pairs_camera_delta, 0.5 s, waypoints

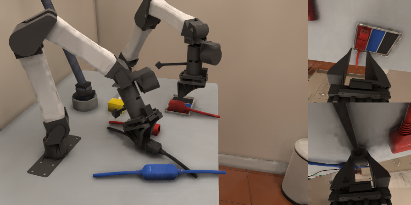R -38 129 878, 41 90 13, 61 -38 70, 38. L 103 -32 1053, -1 91 42, 30 -40 87, 43. Camera 1358, 2 -88 -48

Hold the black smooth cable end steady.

R: position x=-12 y=-121 z=+33 rotation rx=+11.5 ry=-8.5 rz=-11.6 grip=-10 | L: position x=-62 y=-85 z=-35 rotation rx=-30.9 ry=-8.0 rz=+7.4 grip=+20
